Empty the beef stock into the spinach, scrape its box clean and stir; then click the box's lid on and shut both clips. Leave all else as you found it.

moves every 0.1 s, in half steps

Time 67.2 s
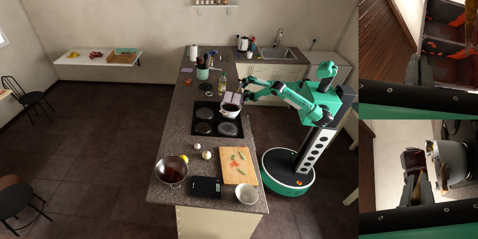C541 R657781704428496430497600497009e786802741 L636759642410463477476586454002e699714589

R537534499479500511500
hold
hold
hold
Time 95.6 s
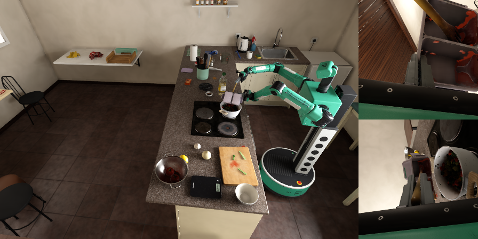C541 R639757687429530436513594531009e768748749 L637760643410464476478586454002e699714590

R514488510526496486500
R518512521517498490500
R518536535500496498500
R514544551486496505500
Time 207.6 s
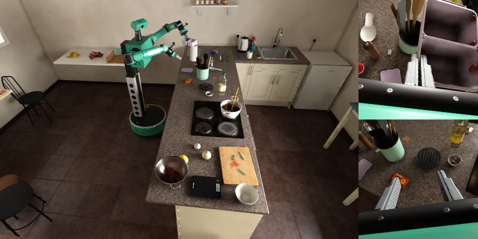C541 R499714754570562534544500410064e382683684 L527708878556572458448491415002e455701979

hold
hold
L483522469500504500500
L468548435500510500500
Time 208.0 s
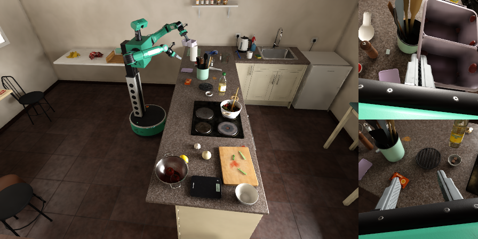C541 R499714754570562534544500410064e382683684 L526710876555572458447491416002e456701978

L462562417500512500500
L464562417500512500500
L462562419498512500500e537498468
L461562421498512500500e540498462
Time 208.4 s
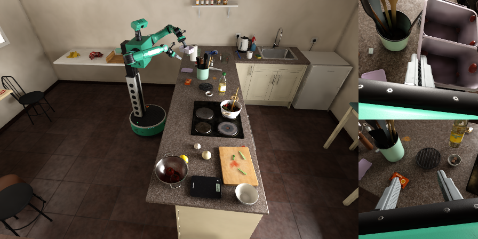C541 R499715754570562534544500410064e382683684 L518725857551572452439491421002e464702972

L461560421498512500500e546504455
L464562419500512500500e554514447
L470562419500512500500e555516443
L475562416500512500500e556518437
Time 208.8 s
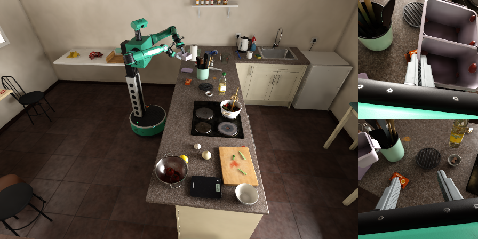C541 R499714754570562534544500410064e382682684 L511738840547572449433491427002e474704962

L477562416498512500500e553522435
L479562417498512500500e550522428
L485564416500512500500
L490564415500512498500
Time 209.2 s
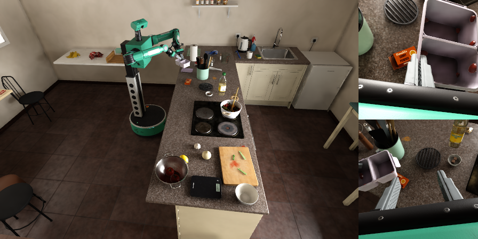C541 R499714754570562534544500410064e382683684 L508752822542572445427491433002e485708947

L494564412498512500500
L499564411498512500500
L504562415498512500500
L506562415500512500500
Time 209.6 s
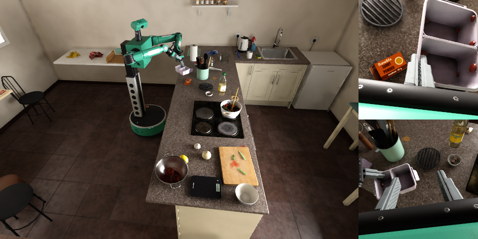C541 R499715754570562534544500410064e382683684 L508766803537572441421491439002e493716930

L511562412500512500500
L513562413498512500500
L515564413498512500500
L514566417498510500500
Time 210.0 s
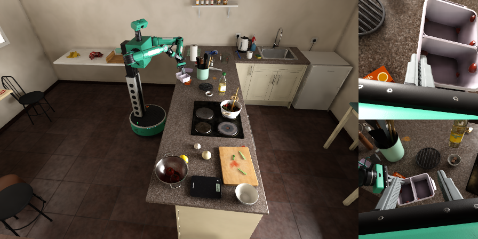C541 R499715754570562534544500410064e381683684 L511780784532572438416491446002e497724913

L513572421499510498500
L513580431499510498500
L510590451
L507596473500504500500
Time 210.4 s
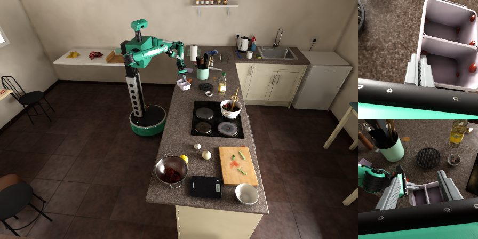C541 R499715754570562534544500410064e381683684 L513798770529572436413491451002e497734897

L502596492
L501586502
L499566506
L499544504
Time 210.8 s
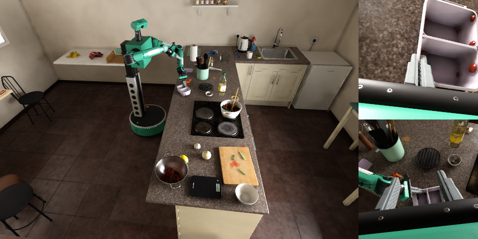C541 R499714754570562534544500410064e382683684 L513814769528571436413491452002e494745894

L500520502
hold
hold
hold
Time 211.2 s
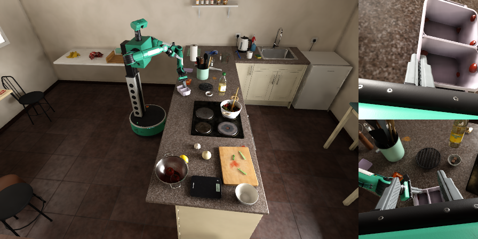C541 R498714754570562534544500410064e382683684 L513815769528570435413491452002e494747894

hold
hold
hold
hold
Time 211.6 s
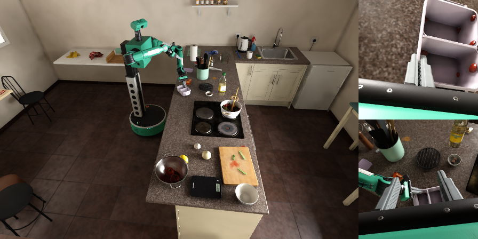C541 R498714754570562534544500410064e382683684 L513815769528570435413491452002e494747894

hold
L499506506
L497500505504500501520
hold
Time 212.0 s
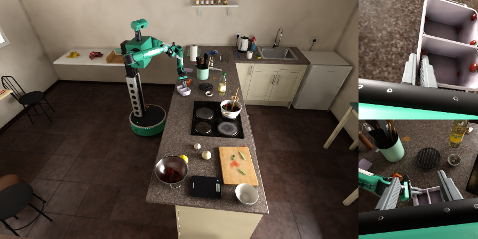C541 R499715754570562534544500410064e382683684 L513815769528571435413491452019e494747894

hold
L499494504
hold
hold
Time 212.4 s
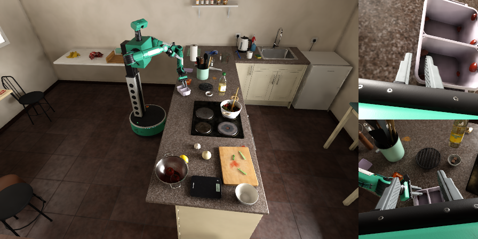C541 R499714754570562534544500410064e382683684 L513815769528571436413491452022e494746894

L500492502
L500462500
L502428500500498500500
L501410521502490500500
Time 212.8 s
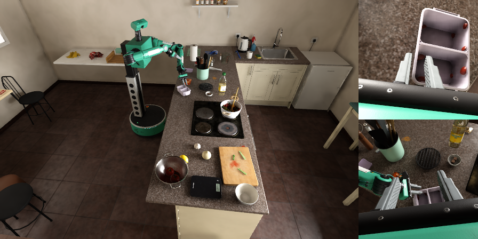C541 R499715754570562534544500410064e382683684 L514805769529572436413492451022e495741894

L501414548501482502500
L504440571501472502500
L508470586501466502540
L508490595501462502540
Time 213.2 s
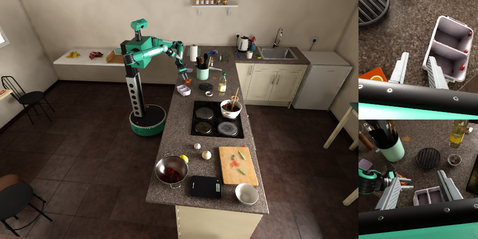C541 R499714754570562534544500410064e382683684 L515795784540573444425491434044e496736905

L508498595503460503531
L508500595503460503500
L507498592503462503500
L506500596503462503500
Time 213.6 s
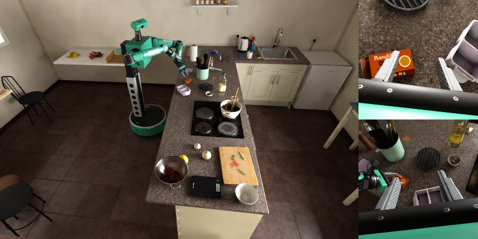C541 R499714754570562534544500410064e381683684 L517794803552575459447491416064e494737917

L506500596504462501500
L508500596504460501500
L506500596503460503500
L504500594501460502500
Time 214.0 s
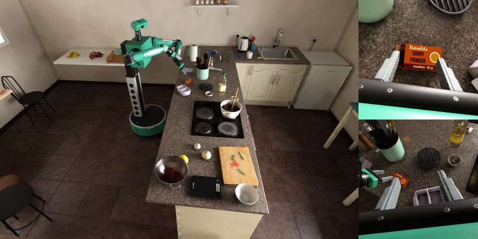C541 R499714754570562534544500410064e381683684 L519795823559577476472492404064e492738927

L506498594501460502500
L506498596503462503500
L504500596503462503500
L502500595503460503500
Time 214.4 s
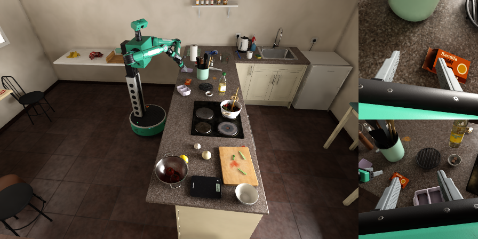C541 R499714754570562534544500410064e382683684 L520795840562578492496493400064e488738937

L502498595503460503500
L502498595503462503500
L502498595503462503500
L502498595503460503500
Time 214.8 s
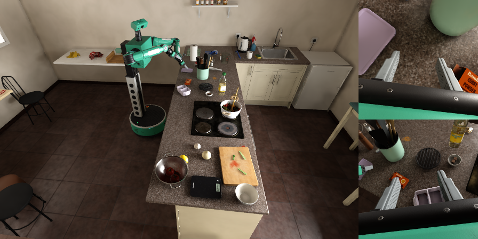C541 R499714754570562534544500410064e382683684 L521795862559580513528495404064e484738946

L502498595503460503500
L500498595504462501500
L498500592504462501500
L498504594503460503500e477490534
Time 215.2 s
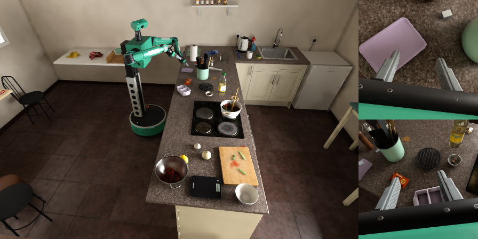C541 R499714754570562534544500410064e382683684 L522795881552580530554497416064e478738955

L501512591503462503500
L499536574503470503500
L498560553501478502500
L497546530502488500500
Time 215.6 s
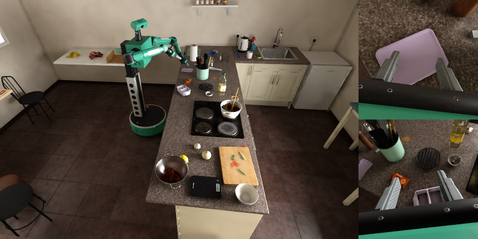C541 R499714754570562534544500410064e382683684 L522804895543581541569500428064e474739960

hold
L498500500
hold
L498498500
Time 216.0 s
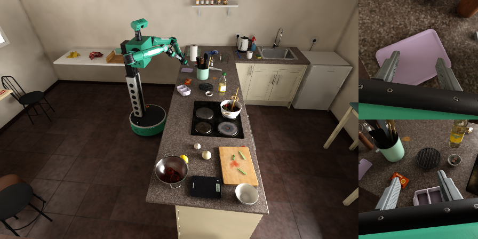C541 R499714754570562534544500410064e382683684 L522805896543580542570500428064e473740960

hold
L498500501
L499524504
L502554509500498500500
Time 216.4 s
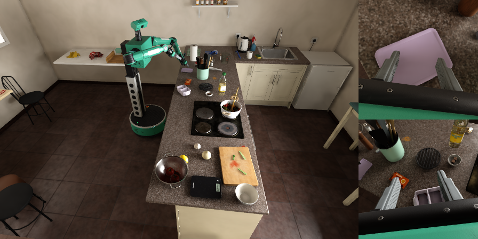C541 R499714754570562534544500410064e382683684 L522808896543580542570500428064e473740960

L501568513
L502566511
L501552506
L497536503
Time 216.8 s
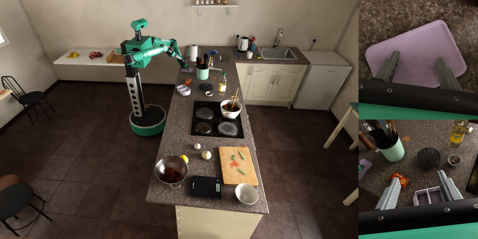C541 R499714754570562534544500410064e382683684 L523821898542580542570501429064e473746959

L497518495499510498500
L495506486500522500500
L492506482500530500500
L492506482500532502500
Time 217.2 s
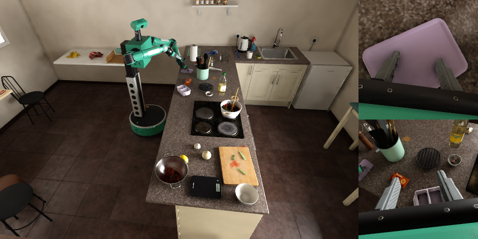C541 R499714754570562534544500410064e382683684 L522821895550579535559499419064e472746960

L494506482501532502500
L494506482502532500500e498490508
L492506482500534500500
L492506482500534502500
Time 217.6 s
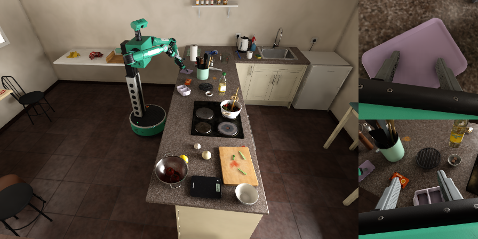C541 R499715754570562534544500410064e382683684 L522821891557579524540499408064e471744962

L492506482501532502500
L492506482501532502500
L490508481500534502500
L490508481501534502500
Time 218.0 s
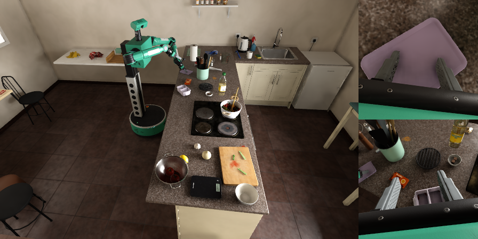C541 R499714754570562534544500410064e382683684 L521821887561579512521499402064e469742965

L492508482501532502500
L493508480501532502500
L493508480501534502500
L492508482501534502500
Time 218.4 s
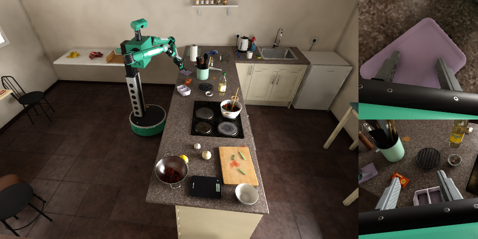C541 R499714754570562534544500410064e382683684 L520821882562578497496500400063e467741967

L492508484501532504500
L490508481501532504500
L490508481501532502500
L492508482501534502500
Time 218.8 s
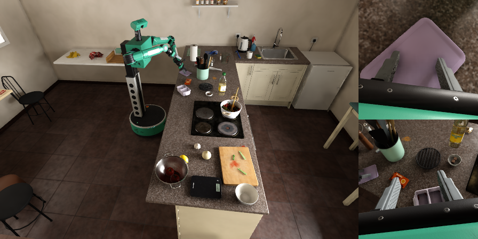C541 R499714754570562534544500410064e382683684 L519821878560579484474500403063e466739969

L492508482503534503500e504484501
L492508482503532505500e509480498
L491508479501532504500
L493508480501534502500
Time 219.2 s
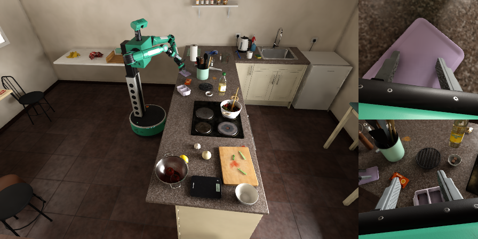C541 R499714754570562534544500410064e382683684 L518821874554579471453500412063e466735970

L492508482501534502500
L492508482501532502500
L493508488501522502500
hold
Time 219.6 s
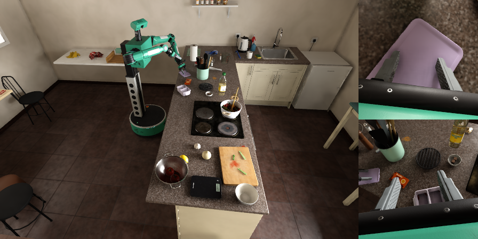C541 R499714754570562534544500410064e382683684 L517821871547580463438500421064e467732970

hold
hold
hold
L496488501502494500536
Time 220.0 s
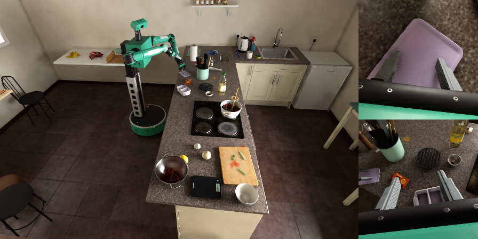C541 R499714754570562534544500410064e382683684 L517821871547580463438500421067e467732970

L496472501502484500500
L498472501500474500500
L495488503500466500500
L495498505500462500500
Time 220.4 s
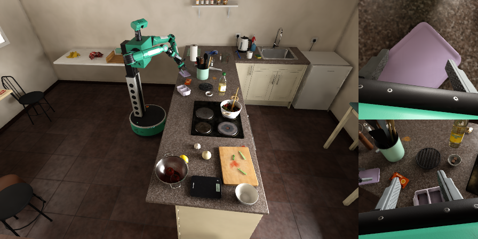C541 R499714754570562534544500410064e382683684 L517817872552580471452499412100e467733969

L495498505500460498500
L497498505502460499500
L495500505502460500500
L495498505500460500500
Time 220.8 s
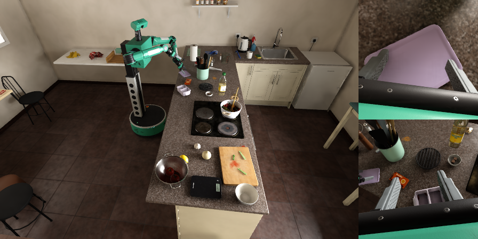C541 R499714754570562534544500410064e382683684 L516818873558581490483500402100e470738965

L492500506500462498500
L492502506500462498500
L493506504500464500500
L495518503500474500500
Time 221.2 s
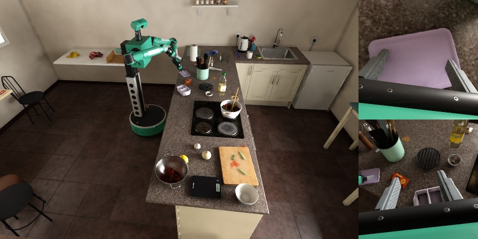C541 R499714754570562534544500410064e382683684 L515819873559581505509500400100e473743959

L497528503
L500522500500508500500
L502510499500522500500
L503508497502530500500e497480514
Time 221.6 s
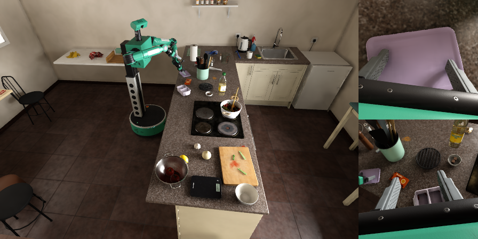C541 R498714754570562534544500410064e382683684 L515821873560580501502499400099e473744959

L505508497501532502500e494480515
L505508497501532502500
L504508499501532502500
L504508499502534500500
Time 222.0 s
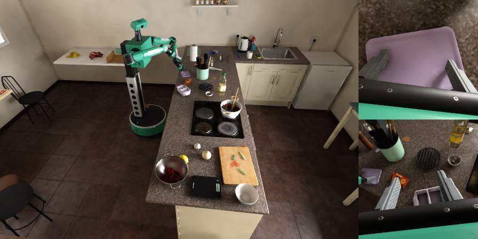C541 R499715754570562534544500410064e382683684 L517821872559580488481499402099e471740962

L502508499502534500500
L503508497501532502500
L504508499501530502500
L502508499502520500500
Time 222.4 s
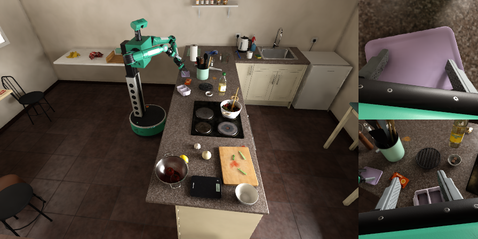C541 R499714754570562534544500410064e382683684 L518821871555580476462499408100e469737966

L498508501502510500500
hold
hold
hold
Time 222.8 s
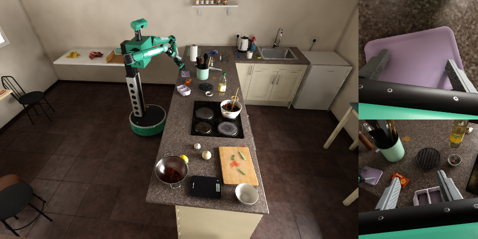C541 R499714754570562534544500410064e382683684 L518821871555580475460499408099e469736966

hold
R503520521504512507466 L497464503
R510540544509526513500 L497424503501498502500
R511550556511532515500 L500412508497488505500
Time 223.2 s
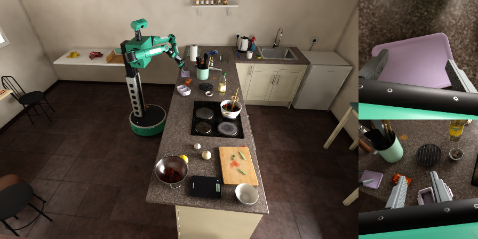C541 R500719758570565530536504407041e386679686 L518814871555580476461499408100e468733968

R510550554510532517500 L498436516495476511460
R508550551510532517500e572458542 L500460518493468511460
R510550552510532517500e577462547 L500480516493466513460
R510554552510532517500e580470550 L498494518491466512460
